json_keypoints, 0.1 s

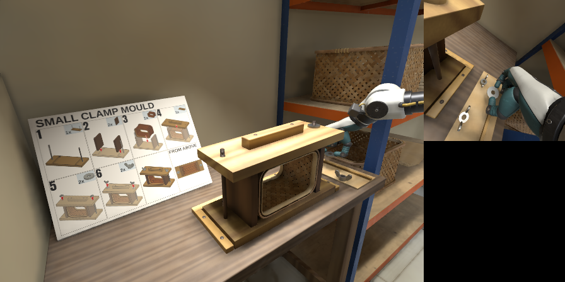R 413 -612 54, 5 9 -100, 87 -49 0, 14, tips 17 26 107, 17 66 108, 7 44 67, -10 41 60, -21 40 55. Base. Camera 415 145 379, 47 -81 -36, -87 -48 -6
{"arm": {"points": [407.4, -622.2, 173.7, 398.1, -603.3, 54.3, 427.9, -620.2, 54.2], "thumb": [17.5, 25.5, 107.1], "index": [17.4, 65.7, 107.9], "middle": [6.6, 43.8, 67.4], "ring": [-9.9, 41.5, 60.2], "little": [-21.4, 39.9, 54.6]}, "base": [0.0, 0.0, 0.000]}

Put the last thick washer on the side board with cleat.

{"arm": {"points": [425.5, -610.0, 225.9, 414.7, -591.8, 106.8, 442.4, -606.6, 106.2], "thumb": [17.3, 27.0, 106.2], "index": [17.8, 62.7, 106.2], "middle": [6.6, 43.8, 67.3], "ring": [-10.1, 41.7, 60.2], "little": [-20.2, 39.3, 53.9]}, "base": [0.1, 0.0, 0.000]}
